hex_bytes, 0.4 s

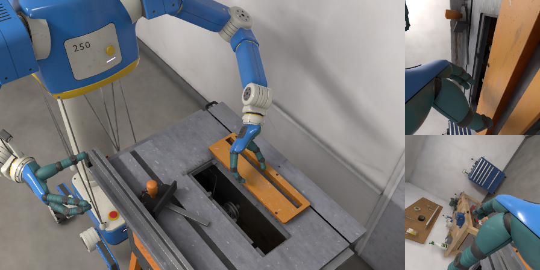R -257 817 606, 98 -12 14, 17 23 -96, 96, tips 15 -12 123, 21 106 124, 4 106 125. L 153 1078 833, 38 73 -57, 80 5 60, 72, tips 15 -4 125, 21 -90 125, 4 -90 125. Camera 1119, 1 74 67, 100 -1 0

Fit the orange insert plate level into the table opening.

80080080080080080000080080080080080080080080080088E81889F8008008003FE800800800800800800800800800
